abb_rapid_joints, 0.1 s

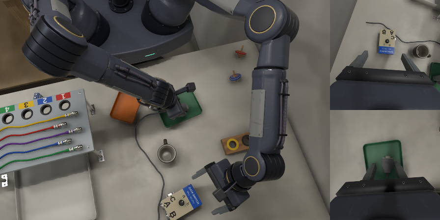R joints -22 65 13 104 -29 15 -42, 365 126 20, -5 39 -92, 99 14 0, 52. L joints 12 64 24 53 -14 58 -71, 673 118 130, 13 -49 -86, -96 -26 0, 98. Torso joints 574. Base. Camera 663 -10 910, -32 9 -94, 23 97 1
T_ROB_R: MoveAbsJ [-21.8,65.0,12.7,103.6,-29.5,15.0,-41.5], vmax, fine, tool0;
T_ROB_R: g_MoveTo 51.9;
T_ROB_L: MoveAbsJ [11.8,63.8,24.3,53.3,-14.5,58.0,-71.1], vmax, fine, tool0;
T_ROB_L: g_MoveTo 97.8;
Set_torso [574.3];
Set_base [0.0,0.0,0.0];

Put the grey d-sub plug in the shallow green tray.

T_ROB_R: MoveAbsJ [-21.4,63.1,13.6,104.3,-29.2,16.4,-41.7], vmax, fine, tool0;
T_ROB_L: MoveAbsJ [11.8,63.8,24.3,53.4,-14.5,58.0,-71.1], vmax, fine, tool0;
Set_base [0.1,0.0,0.0];
